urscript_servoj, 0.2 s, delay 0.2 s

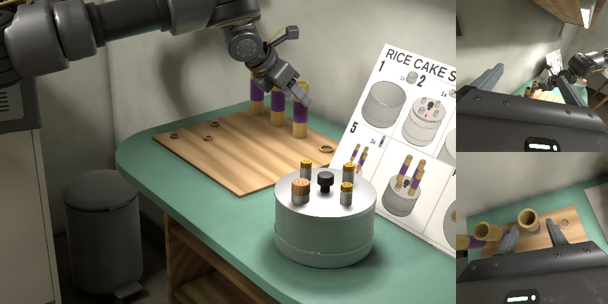R joints 101 8 -114 88 -50 -27 -26, 688 -36 111, 65 14 -74, 22 -97 1, 56. L joints 54 56 -27 137 -44 -25 -82, 539 192 361, 75 -66 -7, -66 -75 -3, 110. Torso joints 693. Camera 55 -1461 734, 28 85 -44, 95 -32 -1
servoj([1.7640, 0.1460, -1.9981, 1.5277, -0.8778, -0.4668, -0.4598]) # right
rq_move(125) # right
servoj([0.9361, 0.9808, -0.4709, 2.3849, -0.7677, -0.4370, -1.4230]) # left
rq_move(0) # left
set_torso([0.693])

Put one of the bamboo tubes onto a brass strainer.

servoj([1.7537, 0.1319, -1.9992, 1.4676, -0.8554, -0.4425, -0.4992]) # right
servoj([0.9353, 0.9809, -0.4704, 2.3846, -0.7669, -0.4361, -1.4239]) # left
